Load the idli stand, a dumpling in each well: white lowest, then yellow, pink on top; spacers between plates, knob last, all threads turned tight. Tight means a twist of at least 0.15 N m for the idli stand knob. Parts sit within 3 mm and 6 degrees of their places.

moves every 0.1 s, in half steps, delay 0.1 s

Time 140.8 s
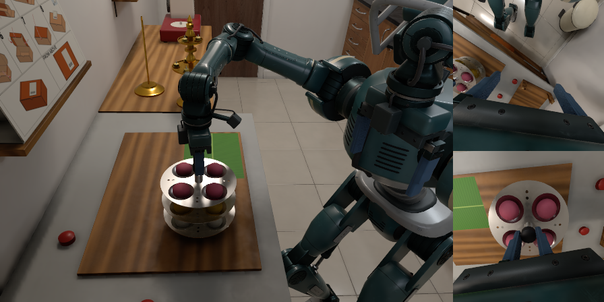C536 R484634417500600500500500400028e505578490 L564589361501600500545499411110e624551321

R500508500500608500500e506486498
R500508500500608500500e506486500
R500508500499608499500e506486500
R500508500500608500500e506486498
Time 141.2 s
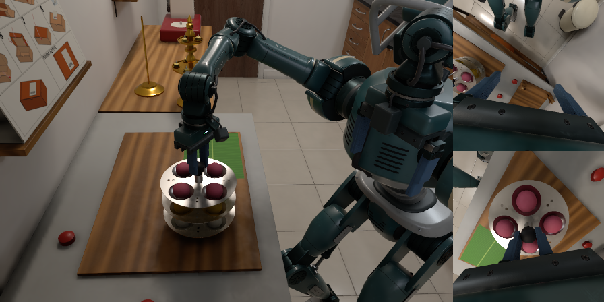C536 R484634417500600499427499432028e506574489 L564589361501600500545499411110e624551321

R500508500500608500500e506486498
R500508500499608499500e506486498
R500508500500608500500e507484496
R500508500500610500500e509482495
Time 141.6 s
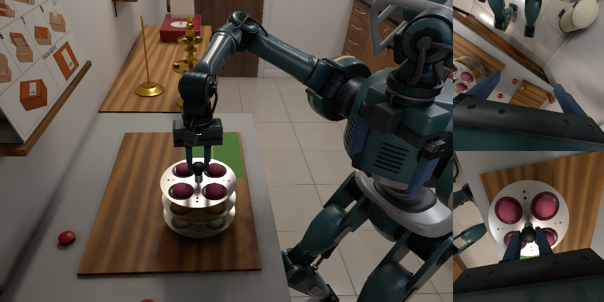C536 R484634417500600498400500507028e508571489 L564589361501600500545499411110e624551321

R500508500499608499500e509482495
R500508500500608500500e509480492
R500508500500610500500e507484493
R500508500499610499500e500498497
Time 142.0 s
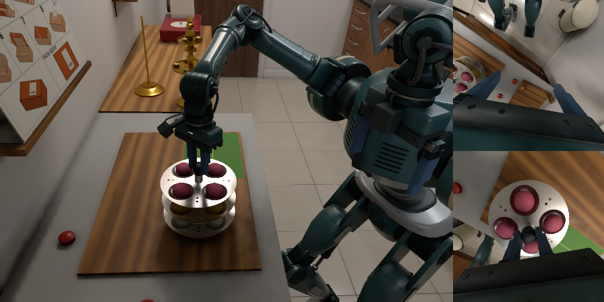C536 R484634417499600498437500577028e510566487 L564589361501600500545499411110e624551321

R500508500499608499500e499502499
R500508500499608499500e497506500
R500508500499608499500
R500508500499610499500e499504499
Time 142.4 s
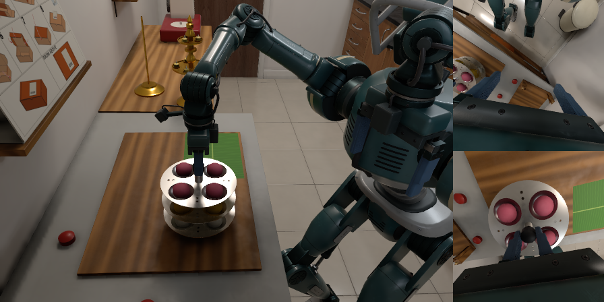C536 R484634417498600499513501599028e510566487 L564589361501600500545499411110e624551321

R500508500499610499500e499502499
R500508500499602499500e500500497
R500508500500564500500e499502499
hold
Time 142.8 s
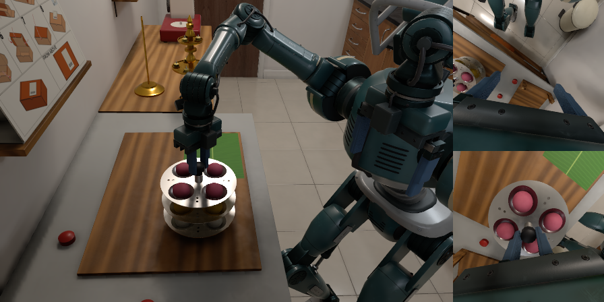C536 R484634417499600500573501569028e510566486 L564589361501600500545499411110e624552321

hold
hold
R500508500499500499510
hold
R500508500500500500500
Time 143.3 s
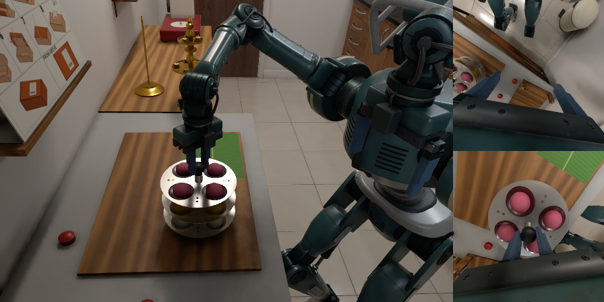C536 R484634417499600499574501568028e510566487 L564589361501600500545499411110e624551321

hold
hold
hold
hold
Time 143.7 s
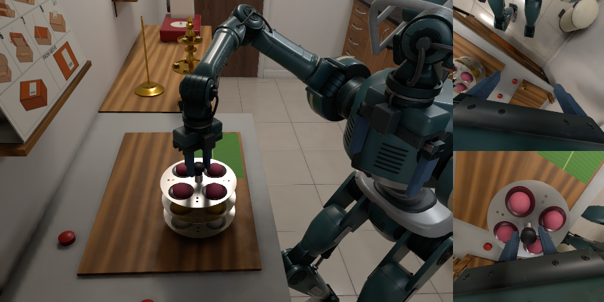C536 R484635417499600500574501568038e510567487 L563589361501600500545499411110e624552321

hold
R500496500500474500500
R499494501500430500500
R499494501500400500500
R497496500500388500500
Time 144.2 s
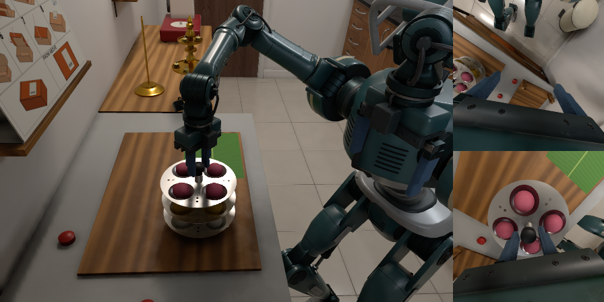C536 R484634417499600499546501589038e509569488 L564589361501600500545499411110e624551321

R499500499500386500500e491516502
R501500499500388500500
R501500499500388500500
R500500500500388500500
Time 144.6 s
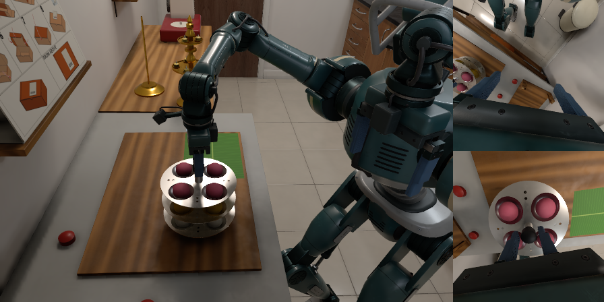C536 R484634417499600499463501593038e507573489 L564589361501600500545499411110e624551321

R500502500500388500500
R501500499500388500500e496512501
R501500499500390500500
R501500499500388500500
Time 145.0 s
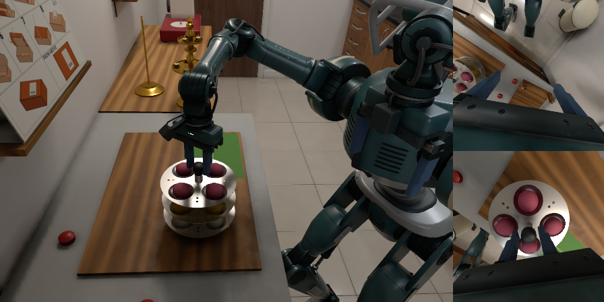C536 R484634417500600499406500533038e505577490 L563589361501600500545499411110e624552321

R500502500500388500500
R500500500500388500500e496512501
R503500500500388500500
R503500500500388500500
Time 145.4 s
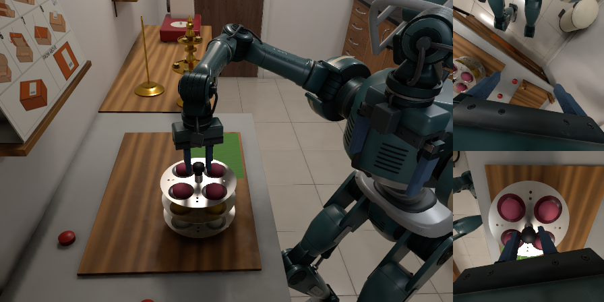C536 R484634417500600499413500450038e504580490 L563589361501600500545499411110e624551321

R501500501500388500500
R500500503500388500500e497508500
R500502500500388500500
R500500500500388500500
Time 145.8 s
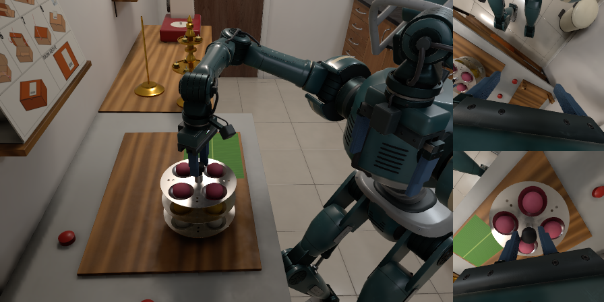C536 R484634417500600500481500402038e503583490 L563589361501600500545499411110e624551321

R499500501500388500500
R499500501500388500500e499508501
R500500500500414500500
R503500500500458500500
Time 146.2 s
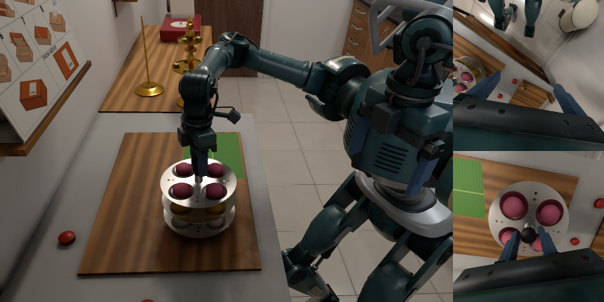C536 R484634418500600500559500420038e503585490 L563589361501600500545499411110e624552321

hold
R499500501
hold
R500500500500500500461
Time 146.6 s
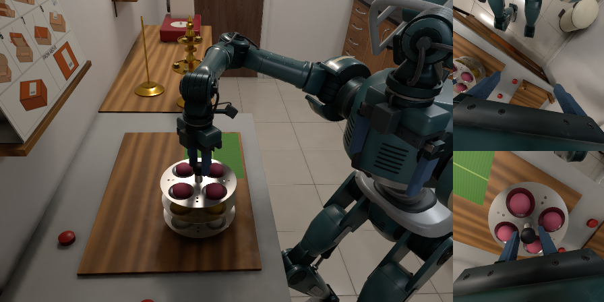C536 R484634418500600500568500426038e503586490 L563589361501600500545499411110e624552321

hold
hold
hold
R501502499500526500500
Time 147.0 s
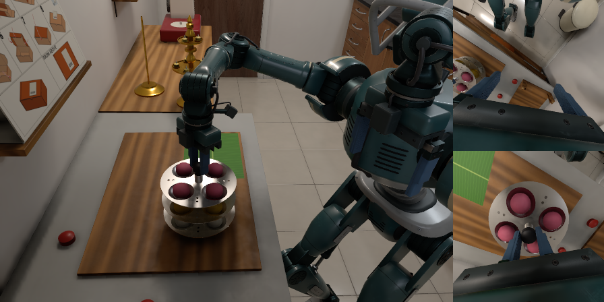C536 R484634418500600500568500426029e503586490 L563589361501600500545499411110e624552321

R501504499500570500500
R501506499500598500500e501490499
R500508497500608500500
R500508497500608500500
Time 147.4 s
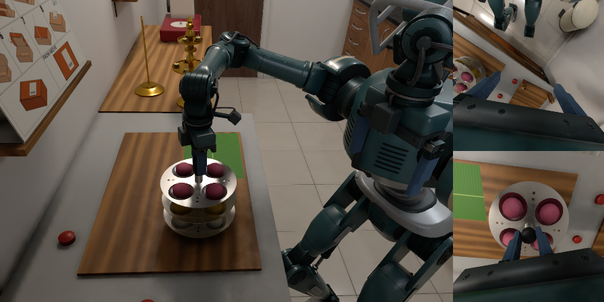C536 R484634418500600500519500402029e503584490 L564589361501600500545499411110e624551321

R500508497500608500500e504490502
R500508497500608500500e504486499
R499510499500608500500e503488497
R499510499500608500500
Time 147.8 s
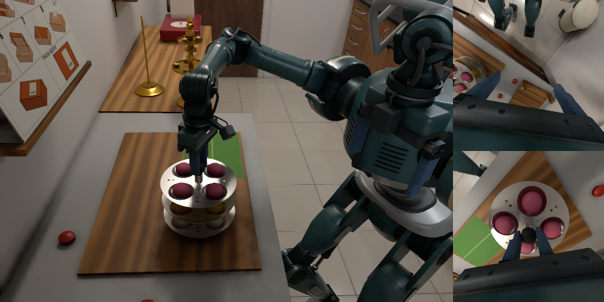C536 R484634417500600500441500419029e504581490 L564589361501600500545499411110e624551321

R499510499500608500500
R499510499500608500500
R499510499500608500500e506486498
R499510499500608500500
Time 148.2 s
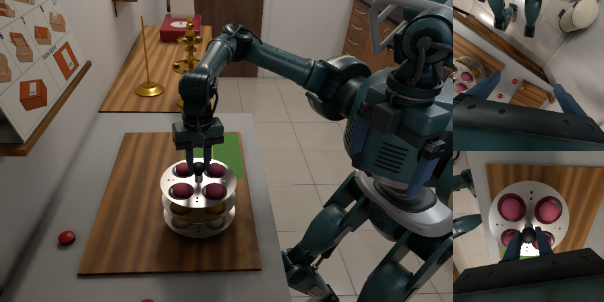C536 R484634417500600499401500488029e505578489 L564589361501600500545499411110e624551321

R497510500500608500500
R497510500500608500500
R499510501500608500500e506484498
R499510501500608500500
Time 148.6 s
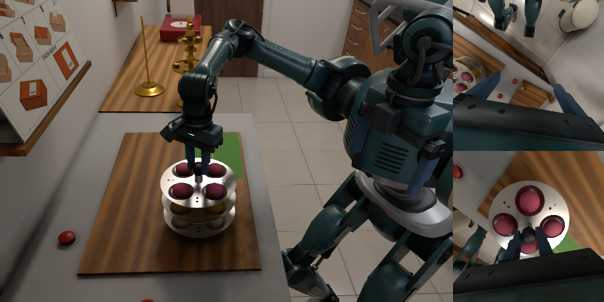C536 R484634417500600499423500564029e506575489 L564589361501600500545499411110e624551321

R499510501500608500500
R499510501500608500500
R499510501500608500500e507482496
R499510501500608500500e509480495
